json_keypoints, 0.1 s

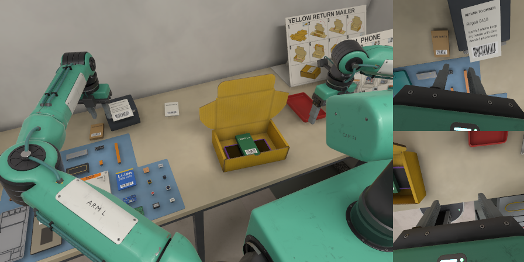R 414 -291 138, 0 0 -100, 0 -100 0, 82. L 746 385 120, 9 -3 -100, -36 -93 -1, 40. Base. Camera -8 302 687, 67 -24 -70, -37 -93 -3
{"right": {"points": [414.4, -291.2, 258.1, 414.2, -240.5, 138.0, 413.8, -342.1, 138.1]}, "left": {"points": [735.6, 388.1, 239.0, 735.4, 357.1, 119.3, 756.6, 412.9, 119.7]}, "base": [0.0, 0.0, 0.000]}

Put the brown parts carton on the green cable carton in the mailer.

{"right": {"points": [414.4, -291.1, 258.1, 414.3, -240.5, 138.1, 413.8, -342.1, 138.2]}, "left": {"points": [740.2, 395.6, 237.0, 738.7, 358.9, 117.3, 762.4, 426.6, 117.8]}, "base": [0.0, 0.0, 0.001]}
